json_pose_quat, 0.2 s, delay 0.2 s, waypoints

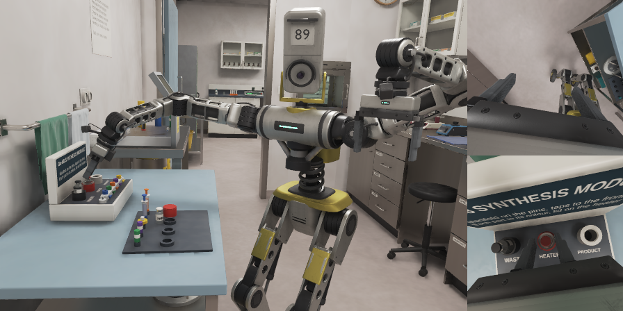R 563 -523 922, 38 -32 -87, -64 -77 0, 36. L 325 396 1119, 0 0 -100, 0 -100 0, 110. Base. Camera 1135 682 1268, -72 -66 -21, -68 74 3
{"right": {"position": [0.563, -0.523, 0.922], "rotation": [0.087, 0.909, -0.327, 0.243], "gripper": 0.036}, "left": {"position": [0.325, 0.396, 1.119], "rotation": [0.000, -1.000, -0.001, 0.000], "gripper": 0.110}, "base": [0.000, 0.000, 0.000]}

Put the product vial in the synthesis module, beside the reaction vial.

{"right": {"position": [0.545, -0.458, 0.942], "rotation": [0.088, 0.909, -0.327, 0.242]}, "left": {"position": [0.324, 0.397, 1.119]}}
